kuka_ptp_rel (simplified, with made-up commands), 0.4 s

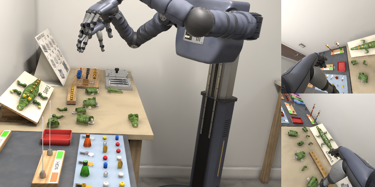R joints -3 57 22 132 57 -91 24, 420 -381 247, 0 0 -100, 100 0 0, 96, tips 15 -12 123, 21 106 124, 4 106 125, -13 107 122, -28 104 102. L joints 91 12 -69 84 54 -97 63, 610 -5 375, 0 0 -100, -100 0 0, 88, tips 15 12 123, 18 -106 124, 4 -76 120, -12 -86 122, -28 -95 107. Torso joints 795. Base. Camera 1177 1020 527, -58 -76 -29, -81 59 9

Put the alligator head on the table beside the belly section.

L: GRIP(71.8)
L: SET_index({index_x -1.9, index_y 0.0, index_z -0.1})
L: SET_middle({middle_x 0.6, middle_y 6.6, middle_z -25.7})
L: SET_ring({ring_x 1.6, ring_y 19.6, ring_z -41.0})
L: SET_little({little_x 3.1, little_y 32.3, little_z -46.3})
